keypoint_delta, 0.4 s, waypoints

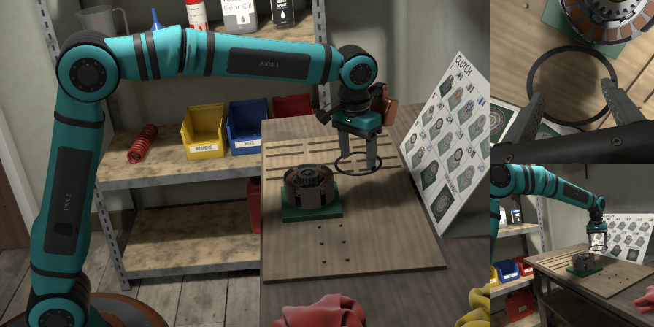R 177 672 1189, 0 100 0, -61 0 79, 70. Camera 793, -6 48 88, 99 13 0

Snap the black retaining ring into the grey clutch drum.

R427484496536501544459500455
